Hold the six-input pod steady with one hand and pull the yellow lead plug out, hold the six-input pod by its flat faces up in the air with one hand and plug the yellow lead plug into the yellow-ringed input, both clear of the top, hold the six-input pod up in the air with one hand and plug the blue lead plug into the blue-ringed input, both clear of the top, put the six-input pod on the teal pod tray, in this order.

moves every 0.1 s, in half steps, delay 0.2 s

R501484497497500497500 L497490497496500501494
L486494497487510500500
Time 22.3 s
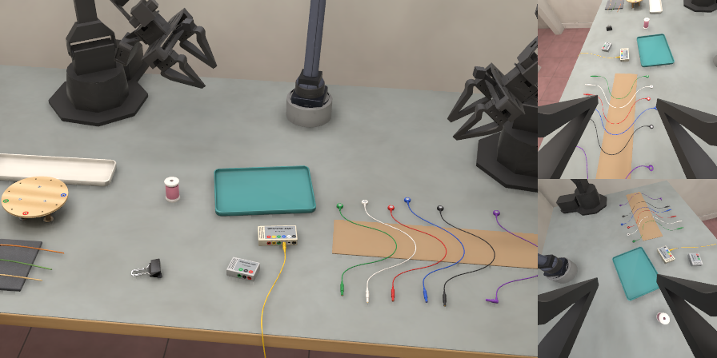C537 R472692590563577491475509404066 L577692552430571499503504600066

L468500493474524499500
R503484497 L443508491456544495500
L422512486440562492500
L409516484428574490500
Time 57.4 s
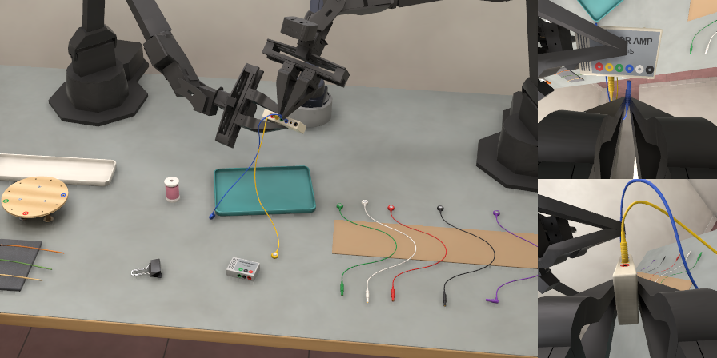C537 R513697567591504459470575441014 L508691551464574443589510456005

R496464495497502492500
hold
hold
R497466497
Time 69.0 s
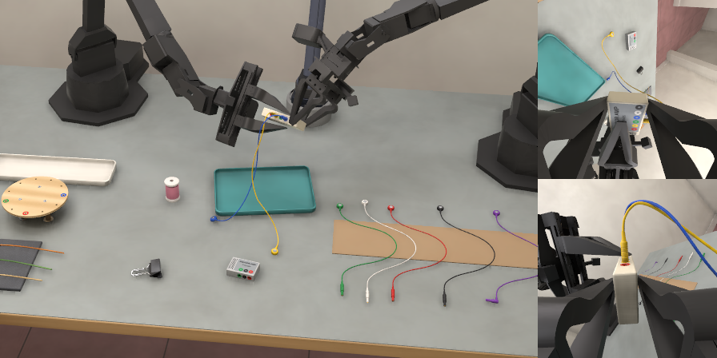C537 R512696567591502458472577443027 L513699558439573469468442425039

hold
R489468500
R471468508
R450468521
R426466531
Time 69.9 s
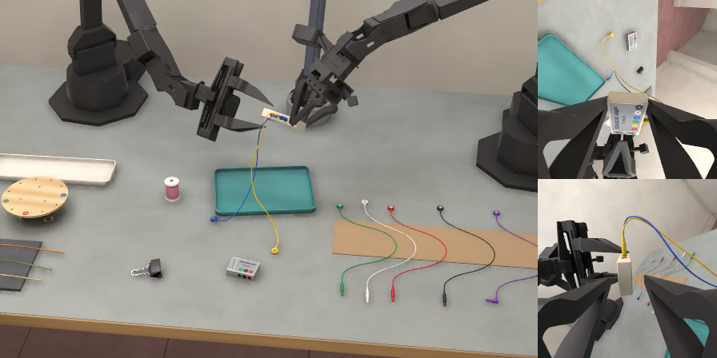C537 R502695571591502458472577443038 L513699558440574470468443425039

R398458548 L465544562539478496500
R413458541 L463566567544472492500
R433462533 L463582567549468488500
R456466525 L466588564551466488500
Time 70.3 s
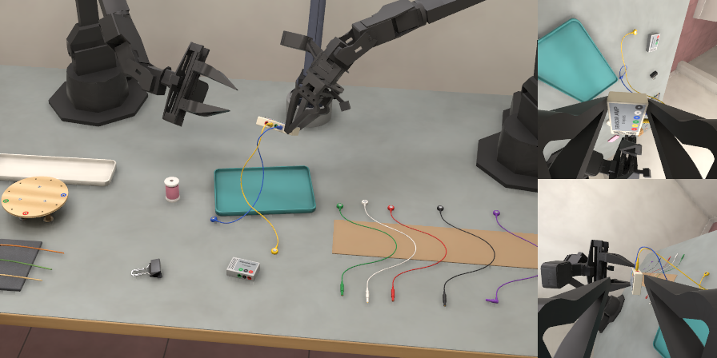C537 R486692578591501458473577442038 L510707565446581477475458413039

R472472517 L468590559550464486500
L472590551548462485500
L476584545543464484500
R495480504 L480572537534472489500
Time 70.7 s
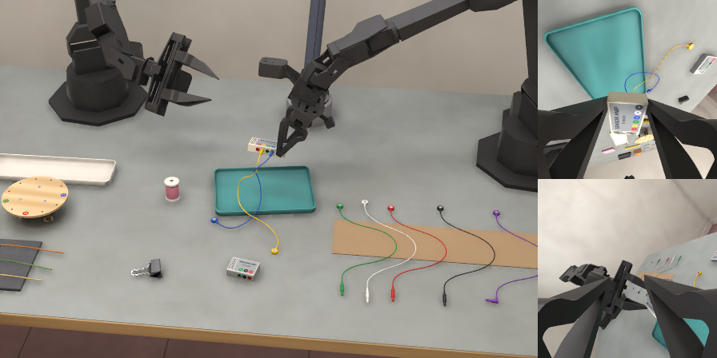C537 R479689582591501458473577442038 L507725574458590491491486401039

L485558529523480494500
L489546523
L492534518507494502500
L493526515
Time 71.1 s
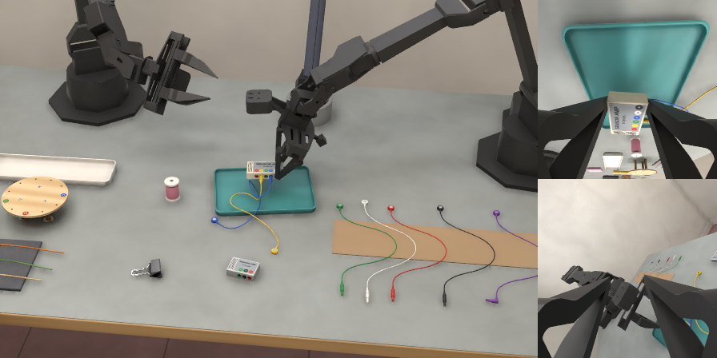C537 R479689582591501458473577442038 L506739580467594502506505400039

L493520511
L494512507
L493504505
L493496505
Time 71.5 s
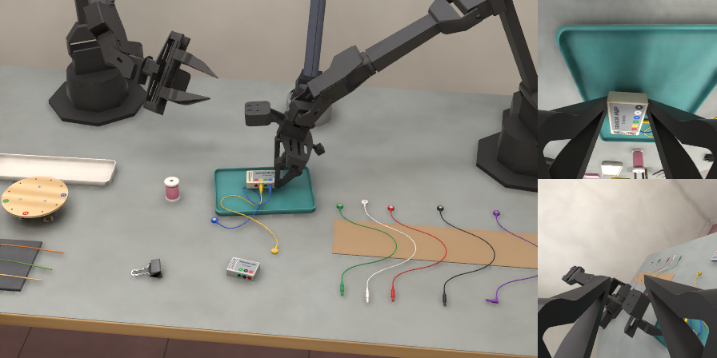C537 R479689582591501458473577442038 L506745581468595504508507401039

hold
hold
L501476497500504504500
L509460490498508507500
L517454489499514509500
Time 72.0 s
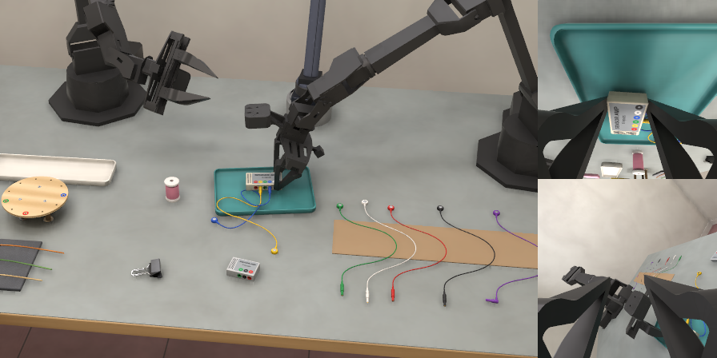C537 R479689582591501458473577442038 L506746581467594504509507401039

L523452494500516513500
L522458496499518515500
L521470499499518515500
L515488501500514513500
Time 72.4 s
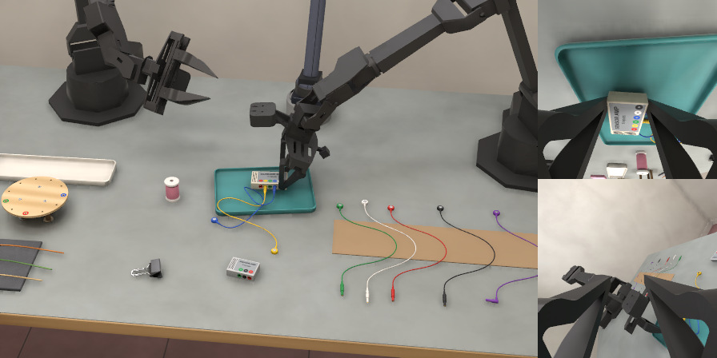C537 R479689582591501458473577442038 L509745581467594506501507400039

L508500499501506508500
L500500496
L498498494
hold
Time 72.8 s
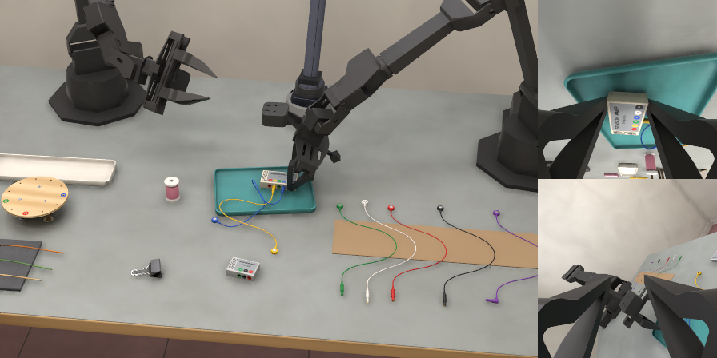C537 R479689582591501458473577442038 L513746582465593510492508401039

hold
L497486492499500503500
L493478492498500505515
L492476490
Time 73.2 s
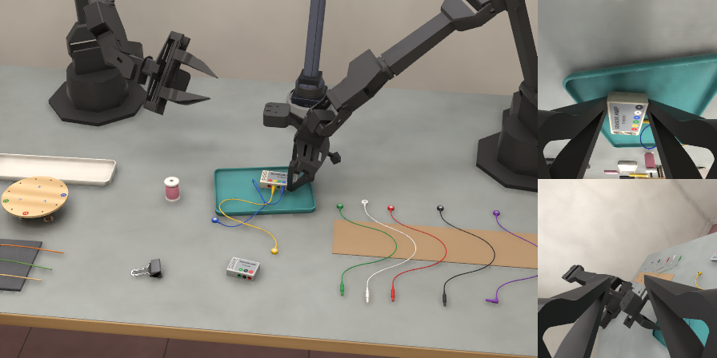C537 R479689582591501458473577442038 L512746582463592510492508401039

hold
hold
L492472490
L498456490
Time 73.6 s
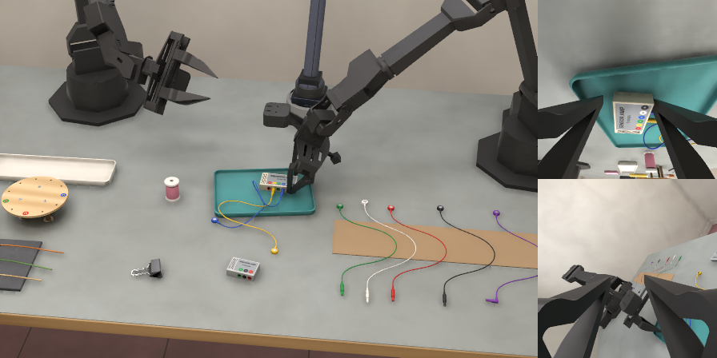C537 R479689582591501458473577442038 L512746582463592510492508401054

L506434487
L511394479
L518362472
L520346467
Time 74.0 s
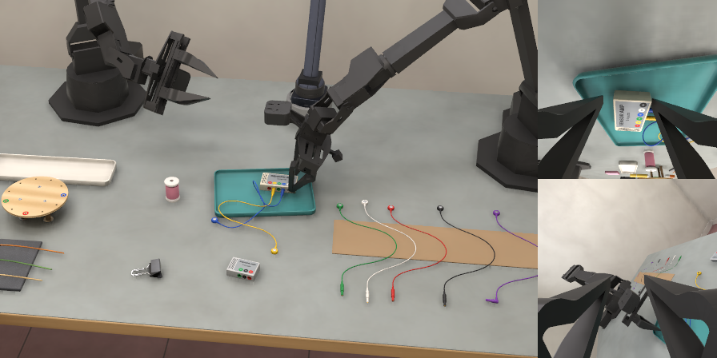C537 R479689582591501458473577442038 L514744581464593510492508401054

L518340463
L514356467
L509378471
L502410478
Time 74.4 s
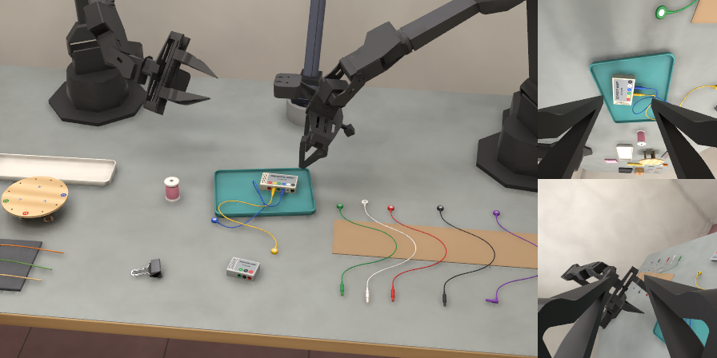C537 R479689582591501458473577442038 L518726578465593511492508401054

hold
hold
hold
hold
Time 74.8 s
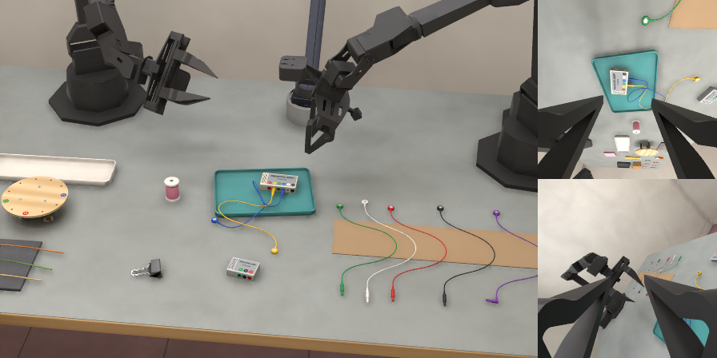C537 R479689582591501458473577442038 L520717575465593511492508401054

hold
hold
hold
hold
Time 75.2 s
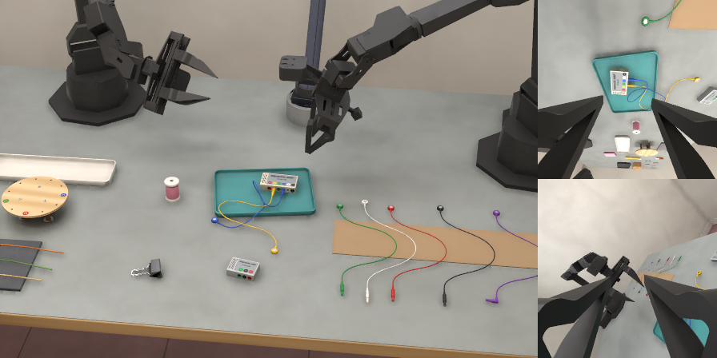C537 R479689582591501458473577442038 L520717575465593511492509401054

hold
hold
hold
hold
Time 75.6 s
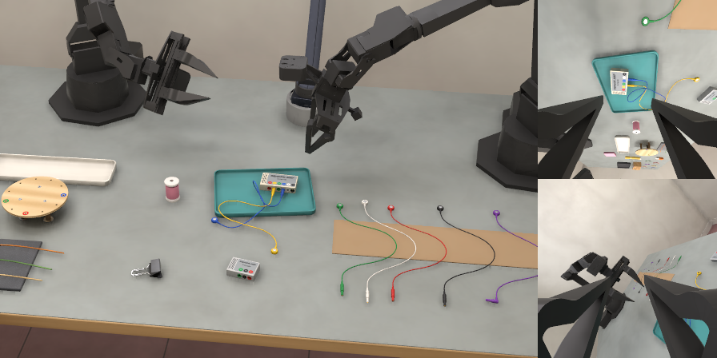C537 R479689582591501458473577442038 L520717575465593511492509401054

done
